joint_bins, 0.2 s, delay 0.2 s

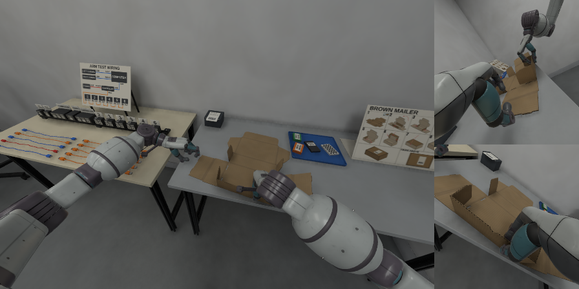R joints 58 36 -57 124 16 -89 62, 600 -56 46, 0 1 -100, 100 2 0, 0, tips 23 40 152, 28 59 152, 6 55 150. L joints 56 48 -33 79 124 -69 -83, 715 273 66, 9 -53 -84, -14 83 -54, 21, tips 24 -29 133, 25 -87 135, 9 -54 93. Torso joints 468. Base. Camera 202 20 656, 73 18 -66, 24 -97 0

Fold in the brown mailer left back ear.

134 127 133 137 136 115 127 0 128 128 128 128 128 128 128 128 128 118 133 128 135 131 139 124 45 128 128 128 128 128 128 128 128 128 128 128 128 128
